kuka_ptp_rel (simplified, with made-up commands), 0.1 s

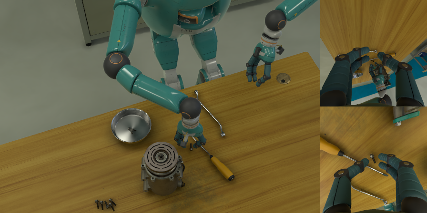R joints 103 53 -71 75 -93 87 -11, 614 -181 41, 0 0 -100, -56 -83 0, 22, tips 0 -20 146, 12 19 147, -12 19 146. L joints 134 78 -100 126 89 -50 -91, 497 105 160, 34 -34 -88, 94 21 28, 18, tips 0 18 145, 12 -17 147, -12 -17 147. Torso joints 375. Camera 1522 -479 1729, -54 12 -83, 28 96 -4

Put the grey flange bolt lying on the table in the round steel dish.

R: PTP_REL {A1 0.11, A2 0.06, A3 0.03, A4 0.31, A5 0.05, A6 0.12, A7 -3.35}
R: GRIP(22.2)
L: GRIP(18.0)
